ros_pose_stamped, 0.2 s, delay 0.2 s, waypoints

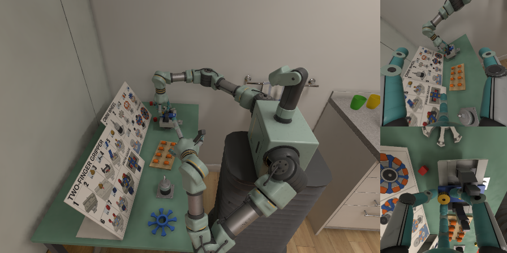R 589 -432 907, 0 0 -100, -85 53 0, 30, tips 0 -23 147, 20 11 146, -20 12 146. L 416 33 1121, 23 -95 -23, -97 -20 -14, 142, tips 0 82 147, 71 -41 147, -71 -41 147. Base. Camera 360 703 1711, 3 -78 -62, -100 -6 3
right_pose: {position: {x: 0.5889, y: -0.4319, z: 0.9065}, orientation: {x: -0.486, y: 0.874, z: -0.001, w: 0.000}}
right_gripper: {position: 0.0301}
right_thumb: {thumb_x: 0.0000, thumb_y: -0.0230, thumb_z: 0.1468}
right_index: {index_x: 0.0200, index_y: 0.0114, index_z: 0.1465}
right_middle: {middle_x: -0.0199, middle_y: 0.0119, middle_z: 0.1464}
left_pose: {position: {x: 0.4161, y: 0.0335, z: 1.1210}, orientation: {x: 0.581, y: -0.528, z: 0.512, w: 0.349}}
left_gripper: {position: 0.1421}
left_thumb: {thumb_x: 0.0000, thumb_y: 0.0820, thumb_z: 0.1466}
left_index: {index_x: 0.0711, index_y: -0.0410, index_z: 0.1465}
left_middle: {middle_x: -0.0711, middle_y: -0.0410, middle_z: 0.1465}
base: {forward: 0.0000, left: 0.0000, turn_left: 0.000}

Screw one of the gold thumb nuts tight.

right_pose: {position: {x: 0.5884, y: -0.4313, z: 0.9062}, orientation: {x: -0.485, y: 0.875, z: -0.001, w: 0.001}}
right_gripper: {position: 0.0164}
right_thumb: {thumb_x: 0.0000, thumb_y: -0.0135, thumb_z: 0.1469}
right_index: {index_x: 0.0142, index_y: 0.0083, index_z: 0.1465}
right_middle: {middle_x: -0.0143, middle_y: 0.0079, middle_z: 0.1465}
left_pose: {position: {x: 0.4163, y: 0.0338, z: 1.1210}, orientation: {x: 0.581, y: -0.528, z: 0.512, w: 0.349}}
base: {forward: 0.0002, left: 0.0004, turn_left: -0.001}
